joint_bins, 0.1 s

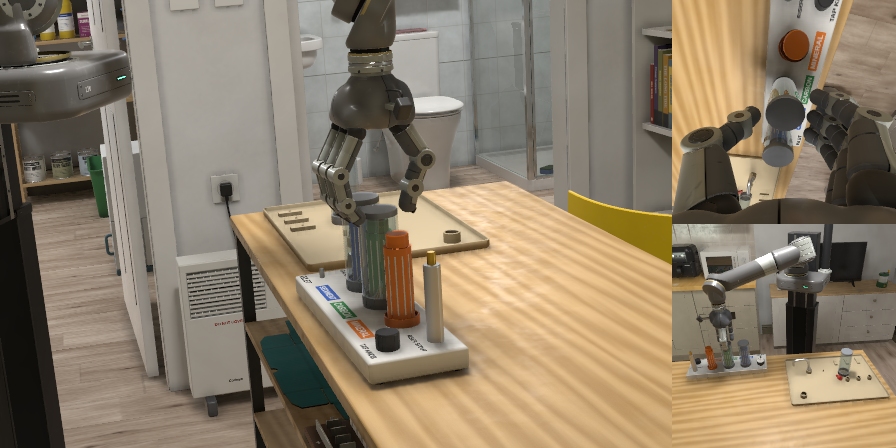R joints -28 74 -71 91 49 84 64, 639 -162 179, -1 -1 -100, -83 -56 2, 63, tips 0 -44 175, 30 41 178, 0 42 178, -30 42 178. Torso joints 893. Base. Camera 951 -1618 534, -24 94 -25, 97 23 -7

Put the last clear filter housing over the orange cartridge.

121 125 126 133 126 128 129 118 128 128 128 128 128 128 128 128 128 128 128 128 128 128 128 128
